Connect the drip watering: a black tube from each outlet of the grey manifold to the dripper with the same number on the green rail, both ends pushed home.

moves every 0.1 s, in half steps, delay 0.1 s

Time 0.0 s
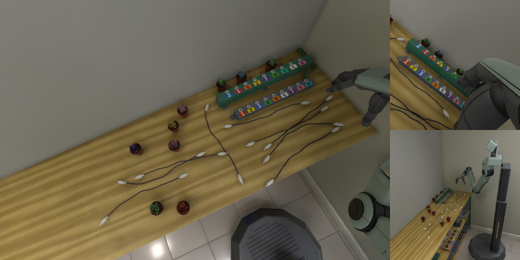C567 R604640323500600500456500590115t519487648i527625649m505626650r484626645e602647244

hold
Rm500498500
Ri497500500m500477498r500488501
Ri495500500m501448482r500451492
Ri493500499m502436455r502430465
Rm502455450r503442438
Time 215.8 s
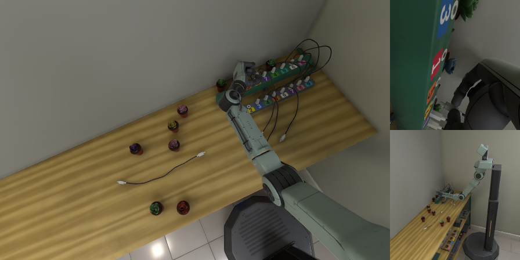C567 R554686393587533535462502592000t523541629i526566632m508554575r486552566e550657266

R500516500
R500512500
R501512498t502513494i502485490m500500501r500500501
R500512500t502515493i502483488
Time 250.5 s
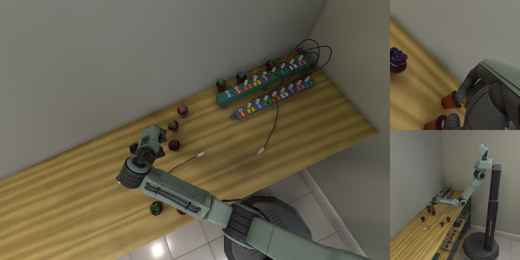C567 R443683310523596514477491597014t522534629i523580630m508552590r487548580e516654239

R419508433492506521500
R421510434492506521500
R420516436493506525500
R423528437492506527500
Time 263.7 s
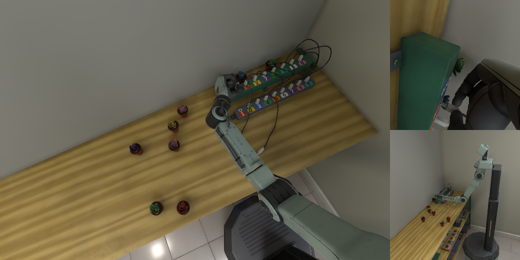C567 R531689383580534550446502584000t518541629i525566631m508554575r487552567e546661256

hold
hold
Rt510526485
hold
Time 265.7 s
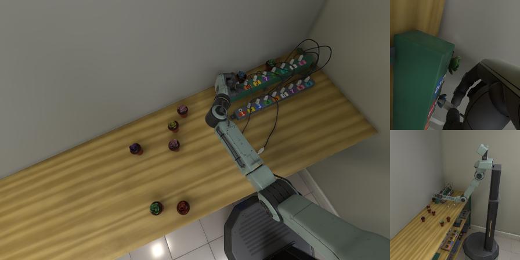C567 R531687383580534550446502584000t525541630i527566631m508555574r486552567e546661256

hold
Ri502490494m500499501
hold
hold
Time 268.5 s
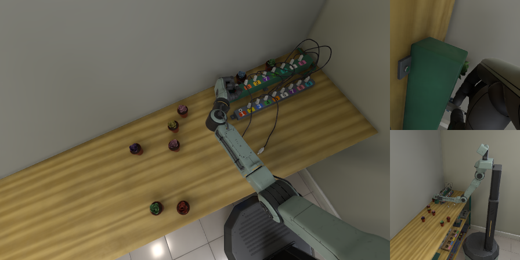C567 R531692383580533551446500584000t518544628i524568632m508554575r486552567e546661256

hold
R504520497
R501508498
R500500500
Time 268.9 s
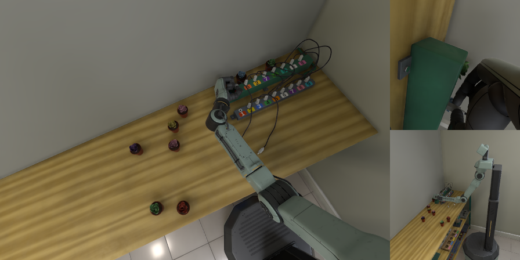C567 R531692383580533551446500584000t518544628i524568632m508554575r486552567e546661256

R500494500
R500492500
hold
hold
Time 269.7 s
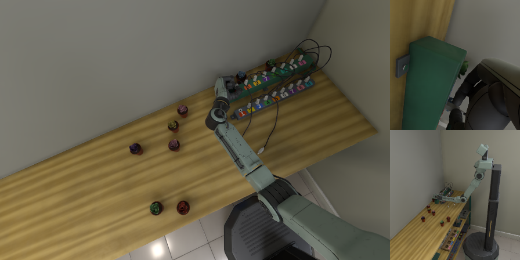C567 R531691383580533550446502584000t520543629i524567632m508554575r486552567e546661256

R502498501t500499500i500501500
R500498500t500499500i500501500
R492492494t500497500i500503500
R482482487t501493500i499509499m500499504r500499504
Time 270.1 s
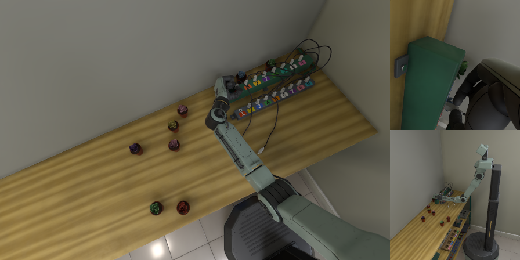C567 R530691383580534550446502584001t520541629i524569632m508554575r486552567e546661256

R474476479496498505500t501491500i499510499m500499507r501497507
R474470475491496509500m500500507r501497508
R483466470484496515500t501498500m500500507r500498508
R488464465480494519500i500501499m500500507
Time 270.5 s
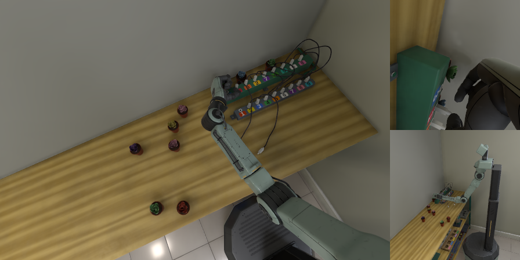C567 R526686379578538550445502583014t521533629i523579631m508553582r487549574e546662254

R489464462476492522500r500500503
R493468459475492526500r500500502
R497474459475492526500m500500501
R503482457473492525500
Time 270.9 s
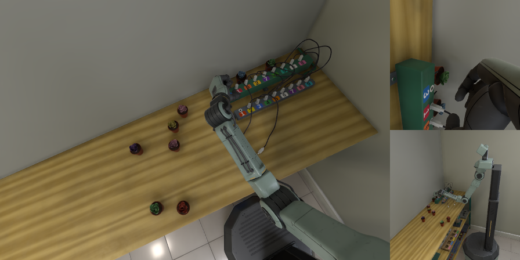C567 R523679370567558547439506579014t522533629i523579630m508553589r486548579e548664251

R509494458473492525500
R514502456473492525500
R517508455473492525500
R519510456472492527500
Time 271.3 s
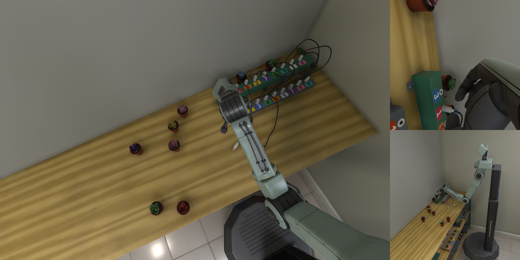C567 R523678360551577538432509573014t522533629i523580630m508553589r486548580e552665250

R521512455472492527500
R523514456473494525500
R522514457473494525500
R520514457472492527500
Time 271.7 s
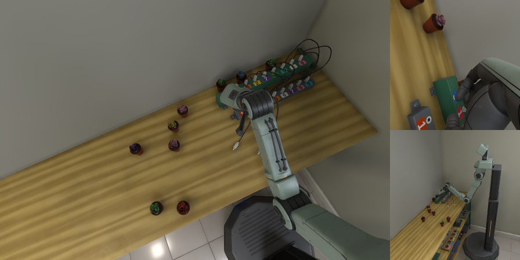C567 R526681350533591524426509566014t522533629i523580630m508553589r486548580e558667249

R521516455472492527500
R521518455473492525500
R520520454473492525500
R518526453473492525500
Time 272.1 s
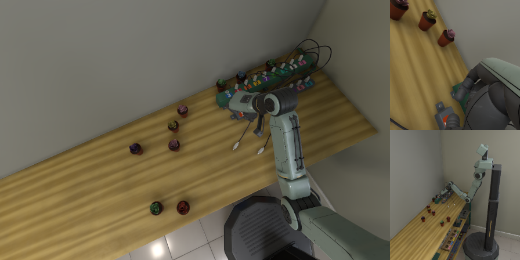C567 R530684339513599507420506559014t522533629i523580630m508553589r486548580e564668248

R515532454473492525500
R513534458476494522500
R510530465483496518500
R507526472485496513500
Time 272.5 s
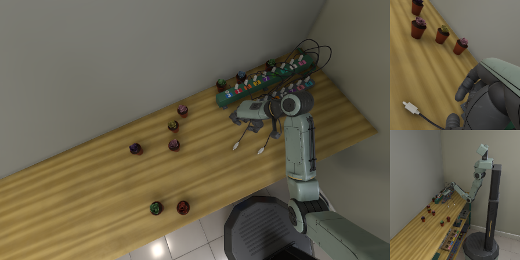C567 R532690328495599489415502553014t522533629i523580630m508553589r486548580e569669245

R505520480489496510500
R502514487490496506500
R501508494
R501502498
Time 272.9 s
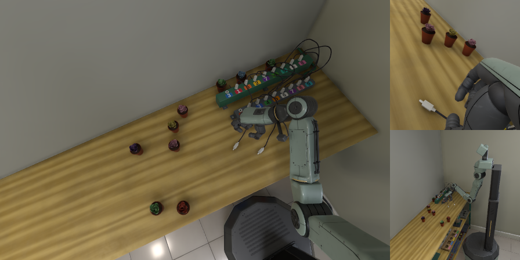C567 R533695323488597480414499550014t522533629i523580630m508553589r486548580e571670243

hold
hold
R492508494497504496500
R482518487495506491500
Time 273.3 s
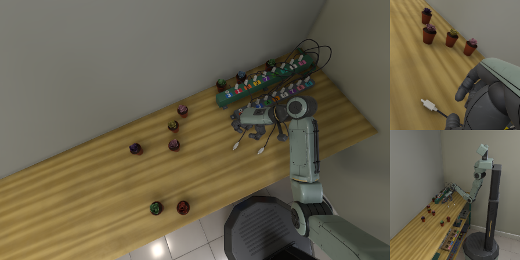C567 R533695323488597479414500551014t522533629i523580630m508553589r486548580e571670243

R475524482493508488500
R474528481493510488500
R472534480493510488500
R474538481493510488500
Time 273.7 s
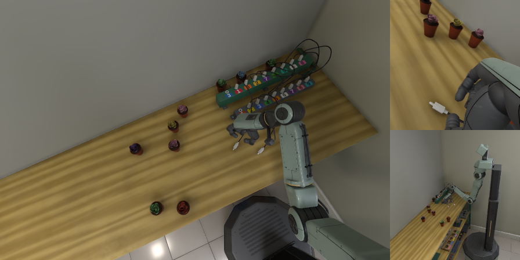C567 R528701318495596474418511556014t522533629i523580630m508553589r486548580e569670240

R482536487494506493500
R490532493497504496500t500502500i500499500
R496526498t500505500i500495500
R498518499
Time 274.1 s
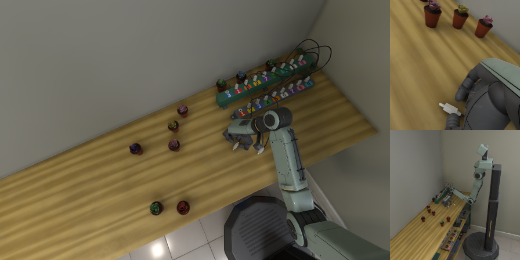C567 R524709316499596470421517559013t522534629i523579630m508553589r486548580e567671237

R500510500i500495500
Ri500495500
Rt500501500i500495500
Rt500502500i500495500
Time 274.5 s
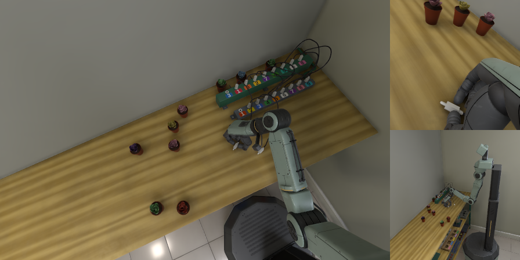C567 R524711316499596471421517559005t522538629i524572630m508553589r486548580e567671236

Rt500503500i500495500
Rt500504500i500495500
Rt500499500i500498500
Rt501503498i501497498m500500499r500500499
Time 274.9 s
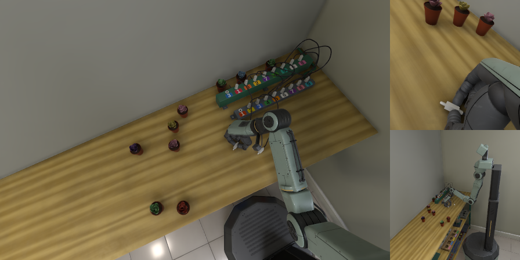C567 R524711316499596471421517559001t522540630i524567631m508553589r486548580e567671236

Rm500500498r500501498
Rt501505498i501496498m500500497r500501497
R500498500t500505498
R500492500t500506498i500495498m500500498r500500498
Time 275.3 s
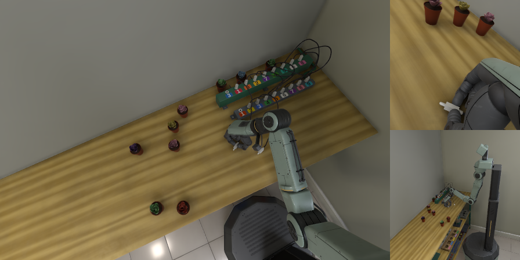C567 R524711316499596471421517559000t523541628i525567631m508553587r486549577e567671236

R500482500r500500498
R501472503501500498500t500506498i501493497m500500499
R502464505504500495500t501507497i502492496m500500499
R501462512513500491500
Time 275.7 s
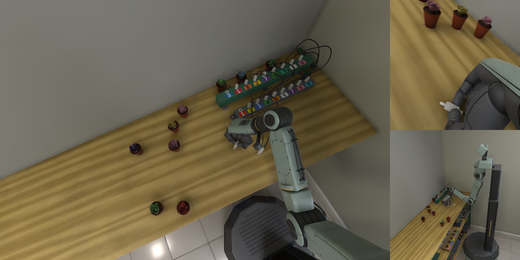C567 R525706316500596472421517559000t522542628i524567631m508553585r486549575e567671237

R503464521521500483500t501508497i502491495m500500499r500500499
R503466526525500479500
R504464529528500478500t500510496i501490494m500500499
R503464530531500477500
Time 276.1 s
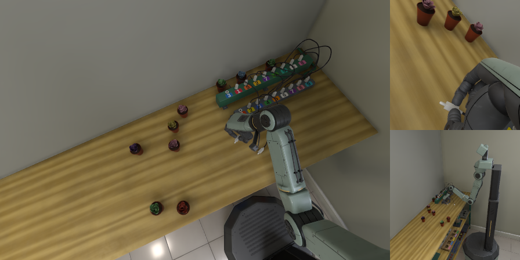C567 R526698322512599488424517562000t523542629i525567632m508553584r486549574e565671237

R503464530531500477500t501510496i502488493m500500499r500500499
R504466529531500477500
R505466531531500477500t502511495i503487492m500500499r500501499
R505468531531500477500
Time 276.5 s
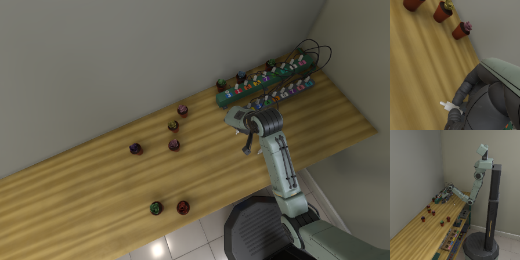C567 R528690329529595510427515566000t523542629i525567632m508553583r486549573e563671237

R505470531532500475500t501512494i502486491m500500499r500500499
R505476531532500475500
R504484533531500477500t501514494i501485490m500500499r500500499
R505492536531500477500
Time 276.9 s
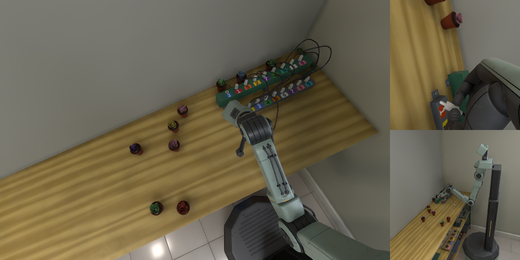C567 R530684338545583531429512570000t523542629i525567632m508553582r486549572e561671235

R505498536531500477500t501515493m500500499
R505502536531500477500t502515493i503484489m500500499r500500499
R507506537531500477500
R506508538532500475500t502516492i503483488m500500499
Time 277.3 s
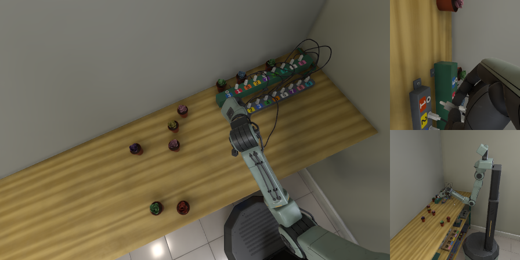C567 R531682346559565548432508572000t523542629i525567632m509553581r486550572e561672231

R506510538531500477500
R505516536530498479500t502517491i504482487m500500499r500501499
R507524532526498482500
R505538522518500486500t502518490i503481486m500501499
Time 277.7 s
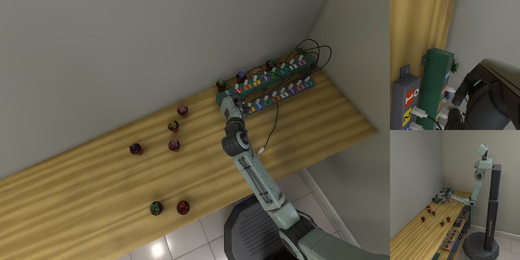C567 R533684355568542560433503574000t523542629i525567632m509553580r486550571e561672229

R503546512511500492500
R500542504t502519490i504480485m500501498r500500499
R500532500503498499500i503481486r500500498
R502516501t502515493i503484489m500500497r500501497
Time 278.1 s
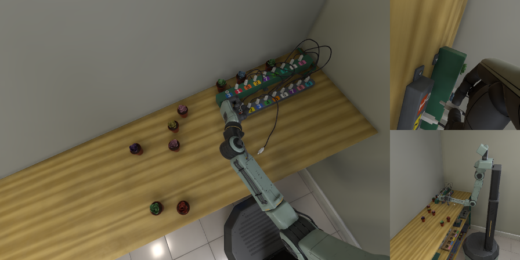C567 R534692358570534563433502574000t523542629i525567632m509554578r486551570e562672228

Rt501511495i502487491m500500497
R500500500
hold
hold
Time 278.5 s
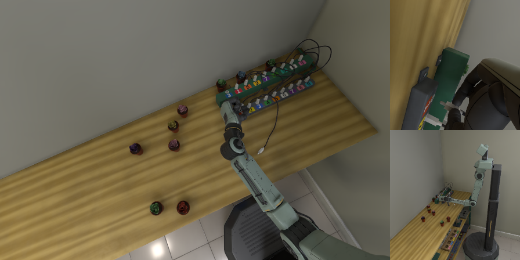C567 R534693358570533564432501574000t523542629i524567632m509554575r486552567e562672228

hold
hold
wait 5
R501510503
R503518504
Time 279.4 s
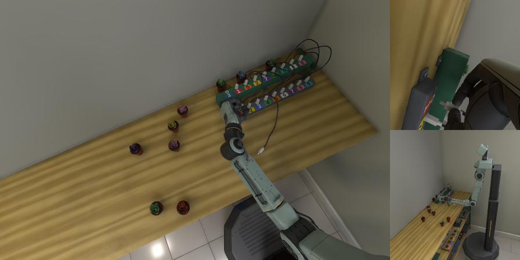C567 R534693358570533563432501574000t523542629i525567632m509554575r486552567e562672228

R501518503
R500516500
R500512500
R500512500t501512495i503486490m500500501
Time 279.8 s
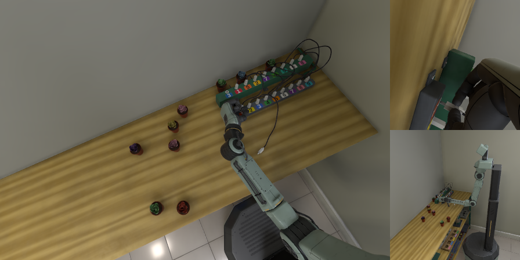C567 R534697358570533564432501574000t523542629i525567632m509554575r486552567e562672228

R500512500t502515493i504483488
Rt503517492i504481486
Rt504519490i505479484
Rt505522488i506477482
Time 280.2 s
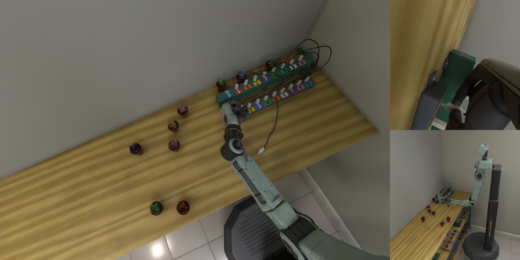C567 R534697359570533564432501574000t521542629i524567632m509554576r486552567e562672229

Rt505524487i506475480
R500500500498502499500
R500492500
hold
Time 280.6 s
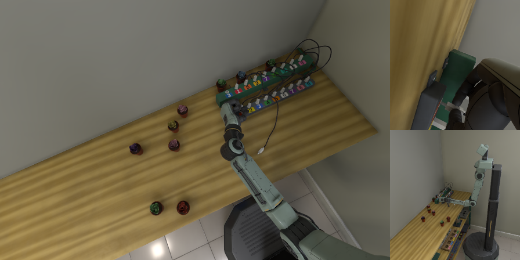C567 R534697358570533563433502574000t521542629i525567632m509554576r486552567e562672229

R500494500t504520490i505478483m500500499
Rt504516492i504482486m500501498r500501498
Rt503512495i503485489
Rt502510496i503487490r500501499
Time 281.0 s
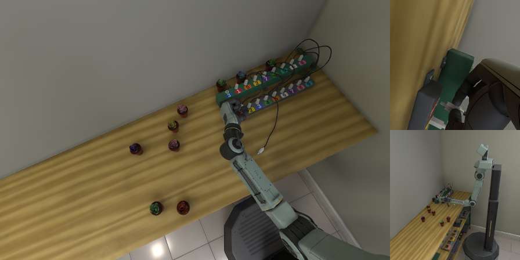C567 R534696358570533563433502574000t522542629i525567632m509554575r486552567e561672229

Rm500500501r500500501
hold
hold
R501500498
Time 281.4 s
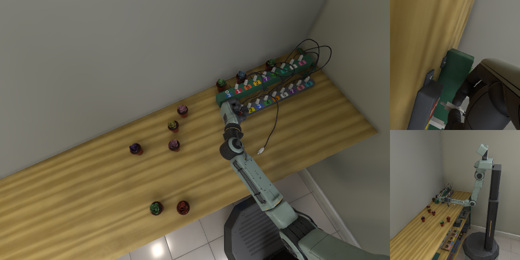C567 R534696358570533563433502574000t522542629i525566631m509555575r486552567e561672229

R500502496
R500506496
R501510498
R500512500
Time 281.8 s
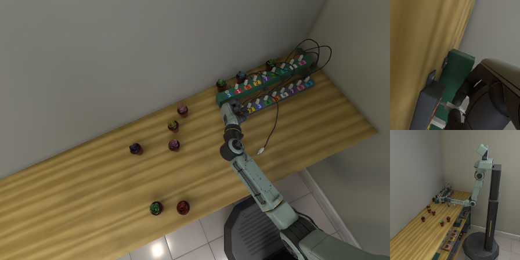C567 R534697358570533563433502574000t522542629i525566631m508555575r486552567e562672228

R499512502
Rt502512495i503486490m500499501r500499501
Rt503515494i504484489
Rt503517492i504482487
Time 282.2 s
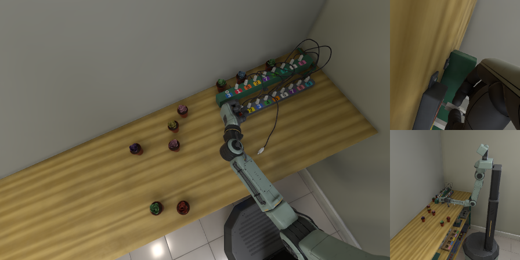C567 R534698358570533563433502574000t522542629i525566631m509554576r486552567e562672229

Rt504520490i505480485
R501508498t505523488i506477482
R502514496t505524487i506476481
R501520494
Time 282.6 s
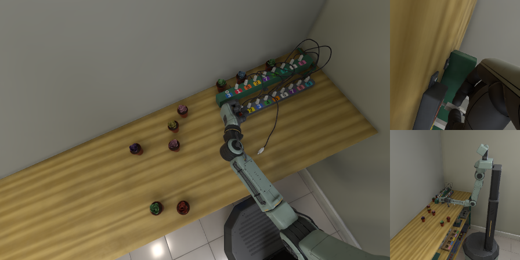C567 R534698358570533563433501574000t522542629i525566631m509554576r486552568e562672228

R501524494
R502528492
R503532493t505525485i506477483
R505536494
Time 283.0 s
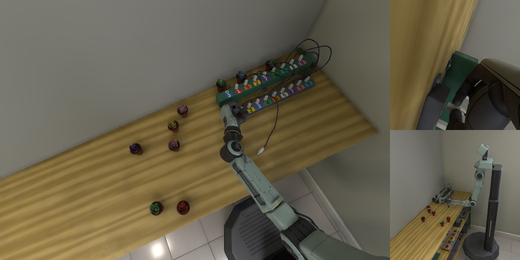C567 R533699357570533563433500574000t520543629i524567632m509554576r486552568e562672228

R505540494
R507536494
hold
hold
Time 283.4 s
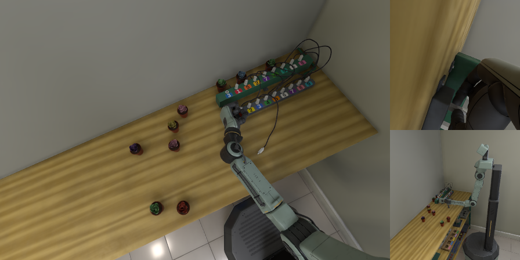C567 R533701357570533564433500574000t517544628i524568632m509554576r486552568e562672228

hold
R504522497
R501512498
R501502498
R500496500
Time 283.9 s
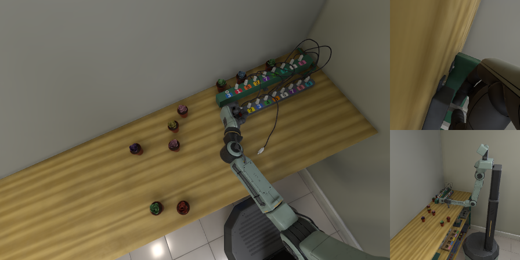C567 R533701357570533563433500574000t517544628i524568632m509554576r486552568e562673228

R500496500
hold
hold
Rt503513494i503486492
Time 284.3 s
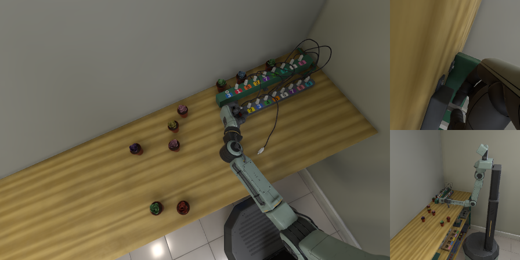C567 R533701357570533563433502574000t519543628i524568632m509554576r486552568e562673228

R500502500t499500500i500499500
Rt500499500i500501500
Rt500499500
R502500501t500499500i499501500
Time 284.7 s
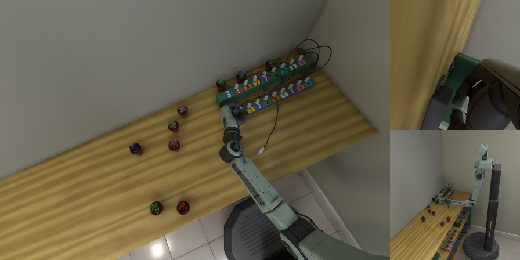C567 R533701357570533563433502574000t518542629i524569633m509554576r486552568e562672228

R500498500t500498500i499501500
R493492492t500494500i499505500m500500501r500500501
R485482484499500502500t502491501i499511498m500499506r500498505
R482472478496498505500t503491500m500500507r500497508
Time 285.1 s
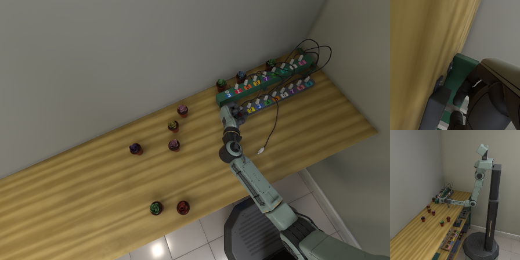C567 R532699356570533563433502574006t519538628i524572632m509554577r486551568e562672228

R482462476492500507500t503496500i500505499m499500507r500497508
R489450473487500514500t502500500i500501500m499500507r500499506
R496440471482500520500m500499506r500500504
R502438468477500525500
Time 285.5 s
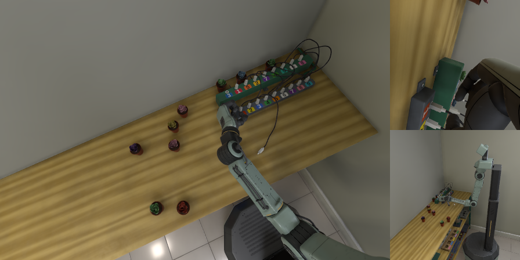C567 R529690350566544561432502573014t522533629i523580631m508553587r486548578e562673226

R505440467475500526500m500500502
R511450468475500526500r500500501
R516464470475500526500
R524482472475500526500
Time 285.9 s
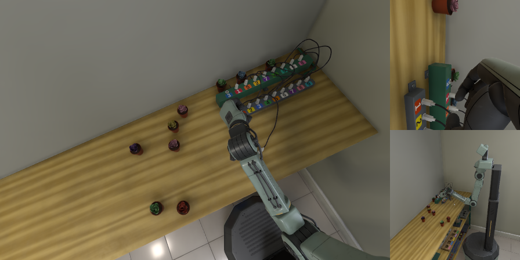C567 R530679342555566551431502572014t522534629i523580631m508553589r486548580e563673227

R531494472475502526500
R534504474472502527500
R536510475472500527500
R536512475475500526500
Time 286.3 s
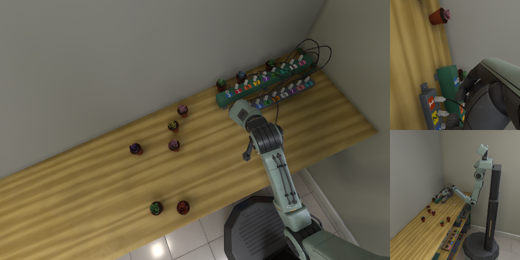C567 R535679336540584537430502572013t522534629i523580631m508553589r486548580e565673228

R536512475475500526500
R537512473475500526500
R537512473475500526500
R536516475475500526500
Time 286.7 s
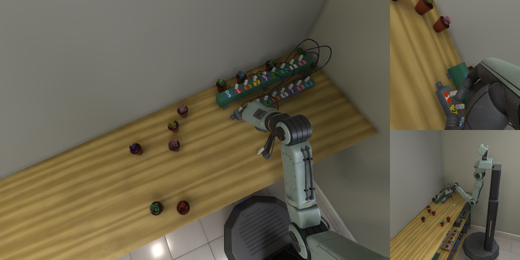C567 R543682329522596520429501571014t522534629i523580631m508553589r486548580e568673229

R536518475475500526500
R536526471475500526500
R537536469475500526500
R535546468475500524500
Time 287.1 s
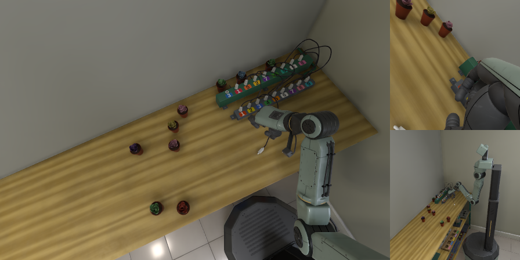C567 R550688322502600502429500570014t522534629i523580631m508553589r486548580e571673229

R531552468479500521500
R523548475483500516500
R518540480488500512500
R512532484489500508500
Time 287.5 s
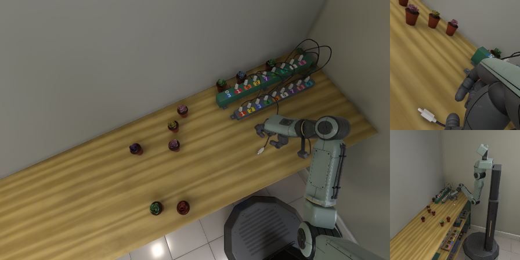C567 R555698315487598487428499570014t522534629i523580631m508553589r486548580e574673226

R508526488493500506500
R505514494496500503500
hold
R500500500
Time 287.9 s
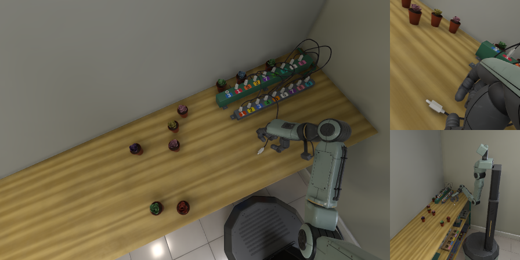C567 R557702313483597483428500570014t522534629i523580631m508553589r486548580e574673225

hold
R498500499498500499500
R493506497495502496500
R485510491493504492500
R477514487491506491500
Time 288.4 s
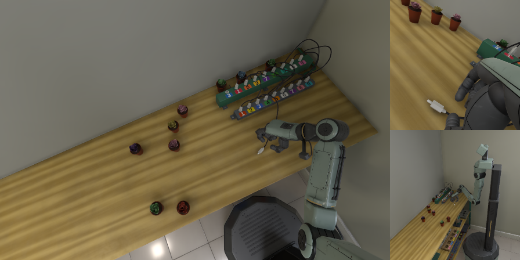C567 R556703312485597481429503571014t522534629i523580631m508553589r486548580e574673225

R477516487490506489500
R483520490491504491500
R488522492494504495500t500501500i500498500
R493522497t500505500i500495500
